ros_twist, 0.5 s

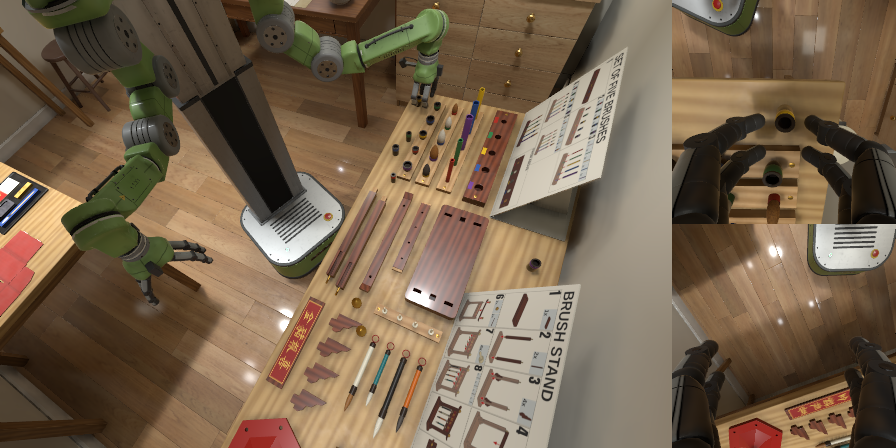R 412 -399 178, 0 0 -100, 0 100 0, 126, tips 18 -74 147, 18 74 147, -18 74 147, -18 -74 147. L 334 529 25, 0 0 -100, -38 92 0, 38, tips 18 28 146, 18 -27 147, -18 -27 147, -18 27 146. Base. Camera 930 -208 866, -45 21 -87, 64 76 -15

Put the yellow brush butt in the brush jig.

right_twist: {linear: {x: 0.000, y: 0.000, z: 0.000}, angular: {x: 0.00, y: 0.00, z: 0.00}}
right_gripper: {position: 0.126}
right_thumb: {thumb_x: 0.000, thumb_y: 0.000, thumb_z: 0.000}
right_index: {index_x: 0.000, index_y: 0.000, index_z: 0.000}
right_middle: {middle_x: 0.000, middle_y: 0.000, middle_z: 0.000}
right_ring: {ring_x: 0.000, ring_y: 0.000, ring_z: 0.000}
left_twist: {linear: {x: 0.000, y: -0.001, z: -0.003}, angular: {x: 0.00, y: 0.00, z: 0.00}}
left_gripper: {position: 0.022}
left_thumb: {thumb_x: 0.000, thumb_y: -0.019, thumb_z: 0.000}
left_index: {index_x: 0.000, index_y: 0.022, index_z: 0.000}
left_middle: {middle_x: 0.000, middle_y: 0.022, middle_z: 0.000}
left_ring: {ring_x: 0.000, ring_y: -0.020, ring_z: 0.000}
cmd_vel: {linear: {x: 0.000, y: 0.000}, angular: {z: 0.000}}
